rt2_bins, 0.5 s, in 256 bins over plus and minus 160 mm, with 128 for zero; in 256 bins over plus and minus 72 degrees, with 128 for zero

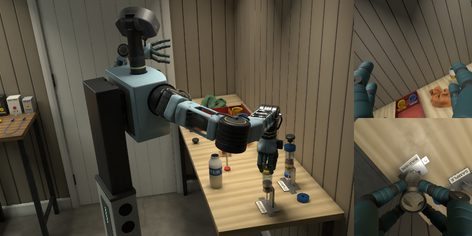R 387 -358 177, 0 0 -100, 83 56 0, 13, tips 19 -15 130, 19 15 130, -19 15 130, -19 -14 130. L 369 388 515, 88 -47 -7, -46 -78 -43, 112, tips 19 66 131, 19 -66 131, -19 -66 131, -19 66 131. Base. Camera -435 -1293 902, 41 83 -38, 88 -47 -8

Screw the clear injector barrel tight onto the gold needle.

0 128 128 128 128 128 23 255 128 128 128 128 128 128 128 128 128 128 128 128 128 128 128 128 128 128 0 128 128 128 128 128 128 128 128 128 128 128 128 128 128 128
